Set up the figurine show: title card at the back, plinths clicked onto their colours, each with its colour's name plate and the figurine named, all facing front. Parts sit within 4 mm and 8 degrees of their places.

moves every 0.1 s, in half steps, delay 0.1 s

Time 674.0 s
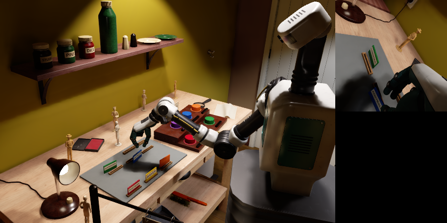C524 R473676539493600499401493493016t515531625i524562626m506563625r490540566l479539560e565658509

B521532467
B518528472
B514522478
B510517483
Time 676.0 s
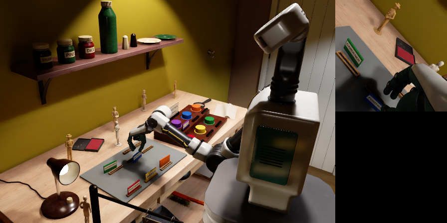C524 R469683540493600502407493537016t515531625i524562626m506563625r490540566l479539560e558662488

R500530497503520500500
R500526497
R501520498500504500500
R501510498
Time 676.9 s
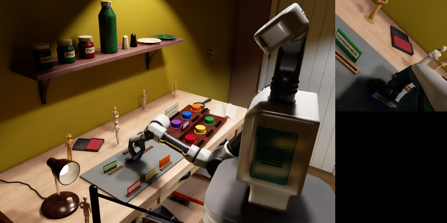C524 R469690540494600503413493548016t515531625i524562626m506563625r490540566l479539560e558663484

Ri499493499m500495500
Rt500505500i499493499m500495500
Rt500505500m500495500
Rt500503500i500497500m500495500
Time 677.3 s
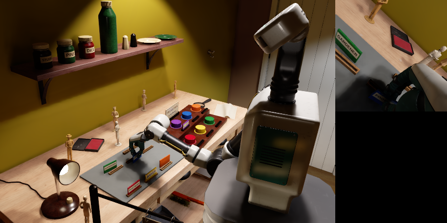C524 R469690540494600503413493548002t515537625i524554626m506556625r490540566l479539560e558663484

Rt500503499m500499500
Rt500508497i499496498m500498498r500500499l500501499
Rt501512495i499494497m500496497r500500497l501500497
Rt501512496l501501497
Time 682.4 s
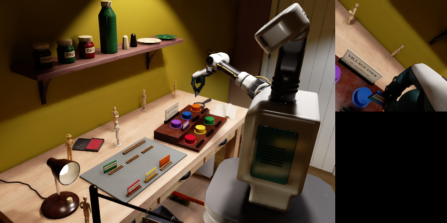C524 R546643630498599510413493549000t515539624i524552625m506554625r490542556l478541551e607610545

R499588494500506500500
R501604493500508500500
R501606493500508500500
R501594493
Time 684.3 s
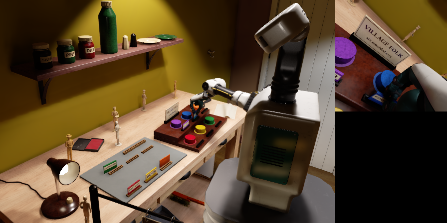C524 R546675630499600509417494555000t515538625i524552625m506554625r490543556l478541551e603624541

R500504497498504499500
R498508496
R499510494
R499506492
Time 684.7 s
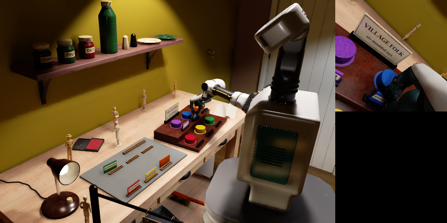C524 R546677630499600509418495556000t515538625i524552625m506554625r490543556l478541551e601625540

R499500492
R501498493496500502500
R502500497492502504500
R501502498491502505500
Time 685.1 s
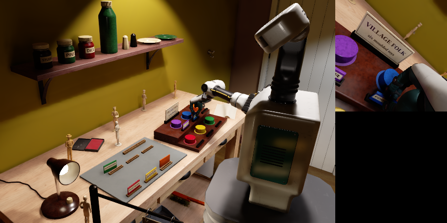C524 R546678629498600506418495557000t515538625i524552625m506554624r490543556l478541551e600625540

R501502498493500505500
R501500496
hold
R501496496500500500500
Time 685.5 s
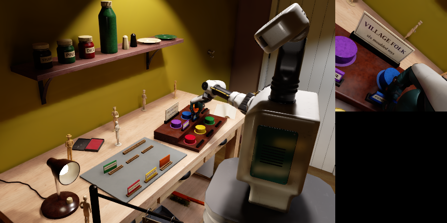C524 R546679630496600503418495557000t515538625i524552625m506554624r490543556l478541551e598625541

hold
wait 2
Rt501506498i499497499m500498499
Rt499500500i500499500m500499500
Rt500498500i500502500m500502500
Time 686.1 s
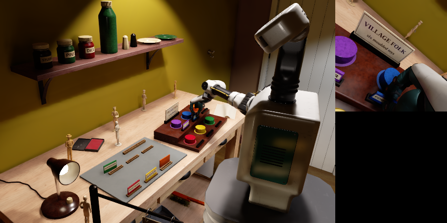C524 R546679630496600503418495557000t515538625i524552625m507554625r490543556l478541551e597625541

Rt500496500i500505500m500504500
Rt500493500i501508500m500508500r500499502l500499502
Rt500495499i500509500r500497503l500499504
Ri500506500r500498506l500499503
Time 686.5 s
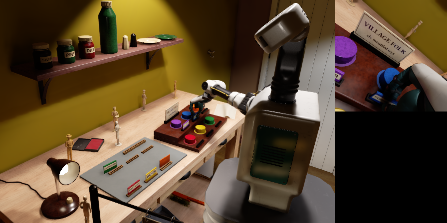C524 R546679630496600503418495557012t515532625i524558625m507560625r490542557l478541552e597625541

Rr500499504l501499505
Rl501499504
Rr500500502l501499504
R501488493r500500502l500500502
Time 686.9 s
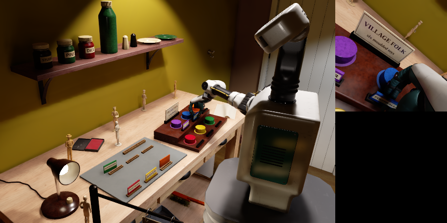C524 R546679630496600503418495557017t515531624i524563625m507562625r490540562l479539558e597625541

R501474493r500500502
R501462488500494500500r500500502
R503458477500484500500r500500502
R506464464500472500500r500500502
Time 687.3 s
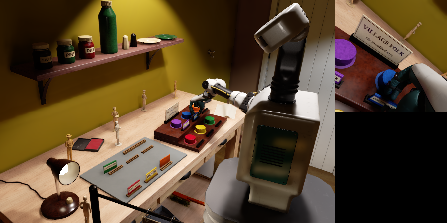C524 R546675629496600503417495555017t515531624i524563625m507562625r490540564l478539559e601623542

R507476452500464500500
R508486445499460502500
R507492442499458502500
R507494442499456502500
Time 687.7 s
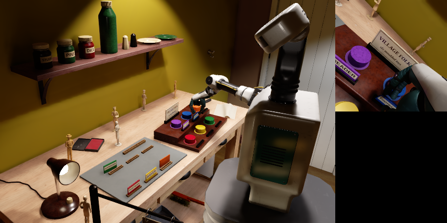C524 R547671621495600502406495534017t515531624i524563625m507562625r490540566l478539559e610616542

R507496442500456500500
R507498442500456500500
R507500442500458500500
R507500442499458502500
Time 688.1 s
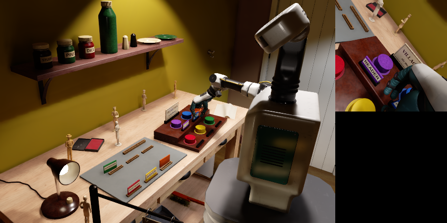C524 R548671610495600501400495505017t515531624i524563625m507562625r490540566l478539559e615611543

R507500442499458502500
R509498443499456502500
R509500443500458500500
R507500442500458500500
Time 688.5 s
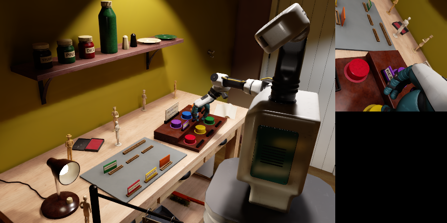C524 R550672600494600499403494477017t515531624i524563625m507562625r490540566l478539559e617608543

R507500442500458500500
R506500444499456502500
R508500445497458500500
R507500442498458499500
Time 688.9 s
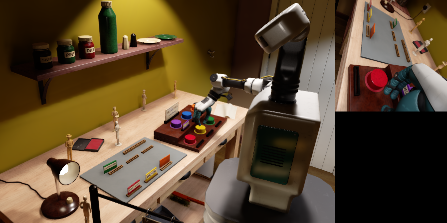C524 R551673590494600498413494451017t515531624i524563625m507562625r490540566l478539559e618607543

R507500442500458500500
R507500442500456500500
R508500445500458500500
R506502444498458499500
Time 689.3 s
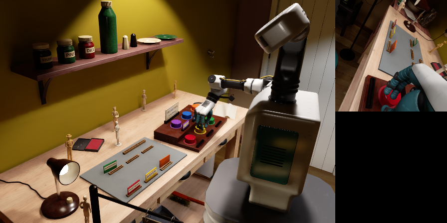C524 R552674580495600496431494428017t515531624i524563625m507562625r490540566l478539559e618606543

R508502445498458499500
R506500444497458500500
R507500442500456500500
R508500445500458500500
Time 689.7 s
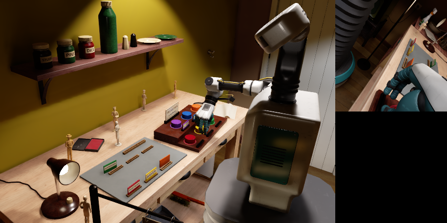C524 R553675569497600494453493412017t515531624i524563625m507562625r490540566l478539559e618608542

R507500452500464500500
R505500461498472499500
R502500471498480499500
R502498481500486500500
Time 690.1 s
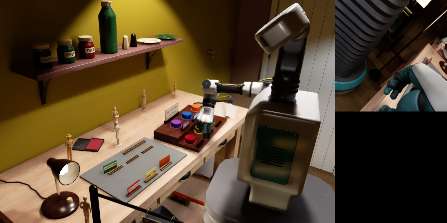C524 R555675561498600493475493403017t515531624i524563625m507562625r490540566l478539559e618610542

hold
hold
hold
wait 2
R498498499
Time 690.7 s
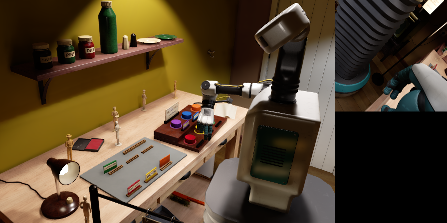C524 R555675560498600494479493402017t515531624i524563625m507562625r490540566l478539559e619610542

hold
hold
R500498497
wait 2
B500499503
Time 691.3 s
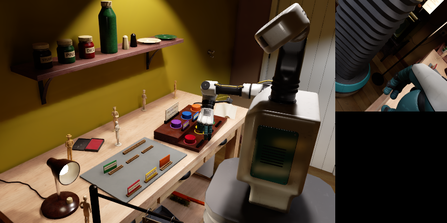C524 R555676560498600493479493403017t515531624i524563625m507562625r490540566l478539559e618611542

B499497512
B497494525
B496491539
B495488551
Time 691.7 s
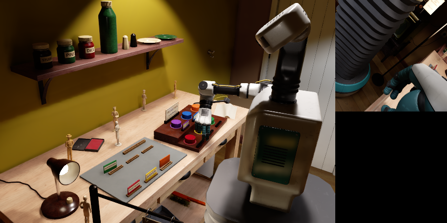C524 R549676560499600494484493402017t515531624i524563625m507562625r490540566l478539559e612611546

B494486561
B493484569
B493483574
B493482577
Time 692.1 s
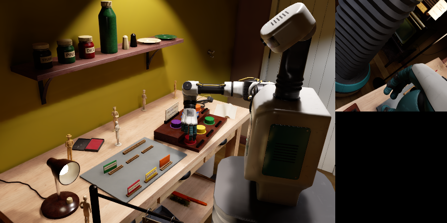C524 R530676558500600493502493400017t515531624i524563625m507562625r490540566l478539559e593611556

B493481578
B494482574
B494483571
B494486562
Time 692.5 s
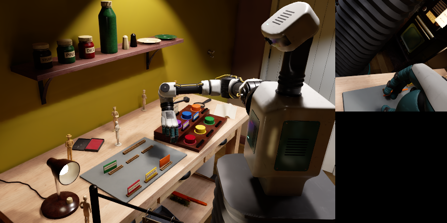C524 R506676550501600493524493403017t515531624i524563625m507562625r490540566l478539559e569611562

B495488553
R502496494500500500500 B496491541
R502496497 B497493528
B498497515
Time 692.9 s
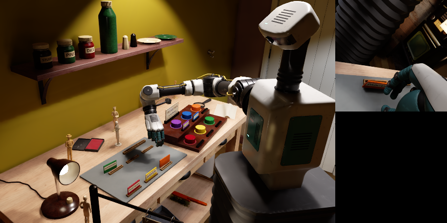C524 R492676542503600494538493408017t515531624i524563625m507562625r490540566l478539559e554611563

hold
hold
hold
hold
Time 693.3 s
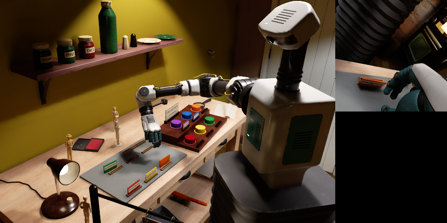C524 R491676541503600494539493408017t515531624i524563625m507562625r490540566l478539559e553611563

hold
hold
hold
R501496496
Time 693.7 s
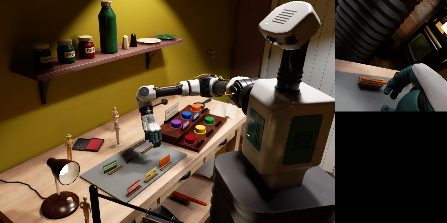C524 R491676541503600493539493408017t515531624i524563625m507562625r490540566l478539559e553611563

hold
hold
hold
R508500493500494500500
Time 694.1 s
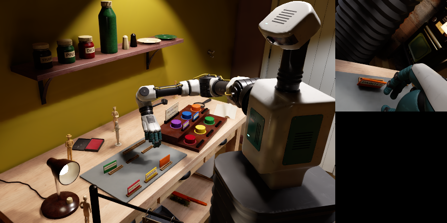C524 R491676541503600494539493408017t515531624i524563625m507562625r490540566l478539559e553611563

R514504488500488500500
R525512479500478500500
R530516475500470500500
R535518472500466500500
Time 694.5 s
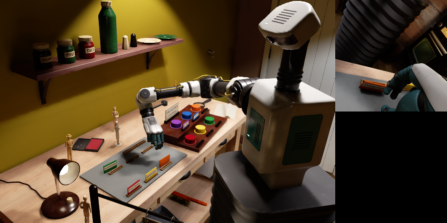C524 R495678538503600494551493414017t515531624i524563625m507562625r490540566l478539559e554613563

R536520470500466500500
R535524472501466498500
R531528474501466498500
R522532479500472500500
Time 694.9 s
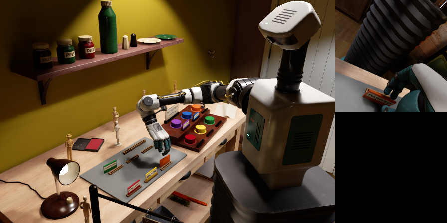C524 R501683533505600495569493428017t515531624i524563625m507562625r490540566l478539559e555621560

R514534486500480500500
R508532493500488500500
R502522497
R501510498
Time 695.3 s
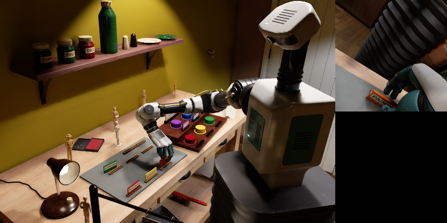C524 R503690531505600495576493435017t515531624i524563625m507562625r490540566l478539559e556630556

R501502498
R501498498
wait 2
Rt500503500i500496500m500496500
hold
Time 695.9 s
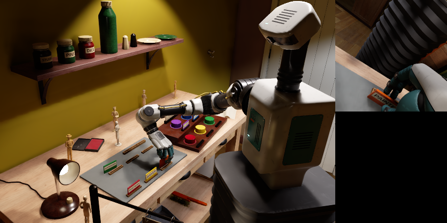C524 R503690532505600495576493435016t515531624i524562625m507562625r490540566l478539559e556631555

Ri500495500m500496500
Rt500503500i500495500m500496500
Ri500495500m500496500
Rt500503501i499495500m500495500
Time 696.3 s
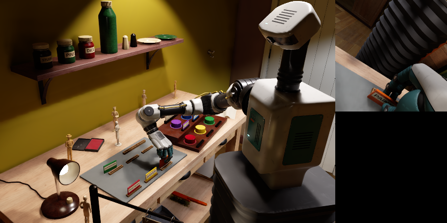C524 R503690531505600495576493435006t515535624i524556625m507556625r490540566l478539559e556631555

Rt500503501i499495500m500495500
Rt500504500m500496500
Rt500502499i500499499m500500499
Rt501506498i499498499m499499499r500500499l501500499
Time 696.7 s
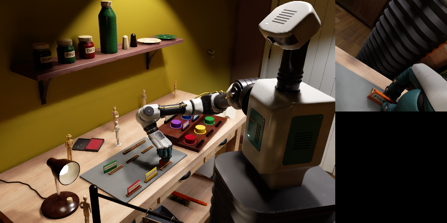C524 R503690531505600495576493435001t515536625i524552626m507553625r490540566l478539559e556631556

Rt501511496i499496498m499496498r500500497l501500497
hold
Ri499494498m500495498r500500497
Rr500500497l500500498
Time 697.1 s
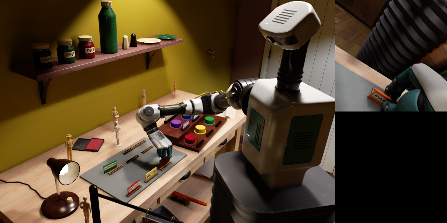C524 R503690532505600495576493435000t515538624i524553625m506553625r490540563l479539556e556631555

Rl500500498
Ri499495498r500500497l500501498
hold
Rr500501497l500501498
R500490497
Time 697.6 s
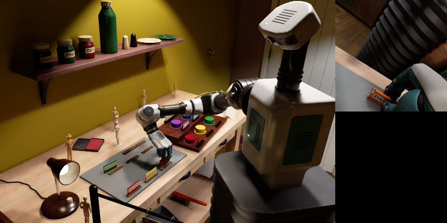C524 R503690532505600495576493435000t515537624i524552625m506553625r490540559l479541554e556631555

R500480497
R493470502500508500500r499501498l500501498
R483466509500518500500
R469464516499530502500
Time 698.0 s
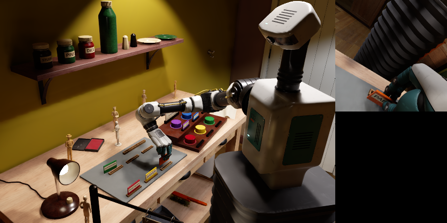C524 R502686532505600495572493431000t515537624i524552625m506553625r490542556l478542551e556626558

R460464522499536502500r500502499
R455464525499540502500
R452466526499540502500
R452466526500542503500
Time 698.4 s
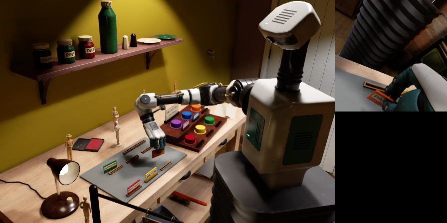C524 R493680537503600493553493415000t515537624i524552625m506553625r490543556l478542551e553619560

R453468524500542503500
R452468526500542503500
R452468526499540502500
R452468526499540502500
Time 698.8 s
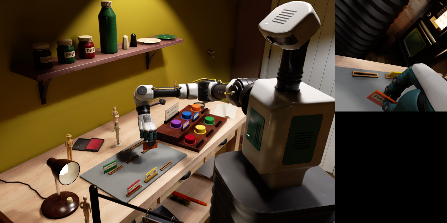C524 R483674542500600493528493404000t515537624i524552625m506553625r490543556l478542551e551616561

R453468524500540503500
R453468524500542503500
R452468526500542503500
R452468526502542501500
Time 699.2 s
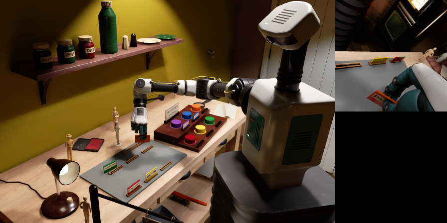C524 R474669548497600493501493400000t515537624i524552625m506553625r490543556l478542551e549613561

R453470524502540501500
R451470523500540503500
R453470524500542503500
R453468524500542503500
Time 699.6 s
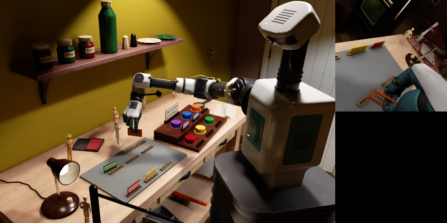C524 R464663553494600494474493404000t515537624i524552625m506553625r490543556l478542551e547613560

R453468524502542501500
R453468524502540501500
R451468523503540502500
R452468526503540502500
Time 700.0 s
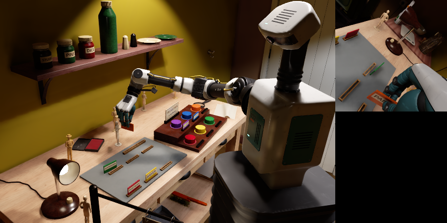C524 R455658558492600497449493414000t515537624i524552625m506553625r490543556l478542551e544614559

R451468523502542504500
R454470523500540503500
R461472520502536501500
R468476515502528501500
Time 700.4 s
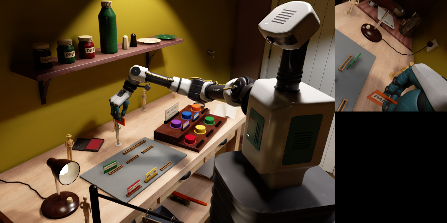C524 R445653563491600499428493431000t515537624i524552625m506553625r490543556l478542551e540616556

R477482510502520501500
R488488506502512501500
hold
R501496498502502501500
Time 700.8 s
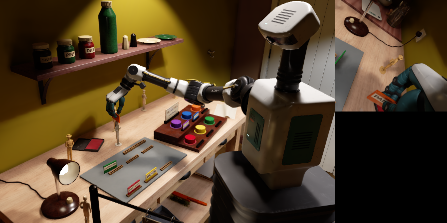C524 R442650565490600501422493438000t515537624i524552625m506553625r490543556l478542551e538617555

R502496497
hold
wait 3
R505496497t501509497m499495497
hold
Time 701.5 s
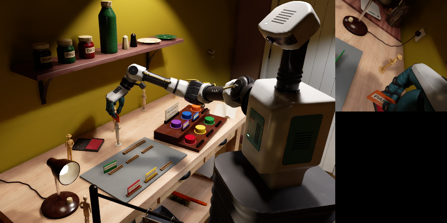C524 R442650565490599501422493438000t515537624i524552625m506553625r490543556l478542551e538617555

hold
hold
hold
B500498494
B501496483
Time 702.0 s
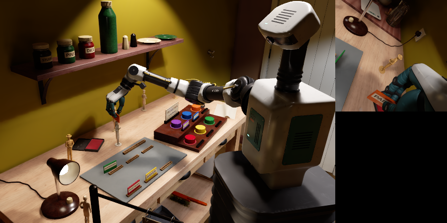C524 R442650565490599501421493438000t515537624i524552625m506552625r490543556l478542551e539616556

B501492470
B501489459
B501486448
B501484438
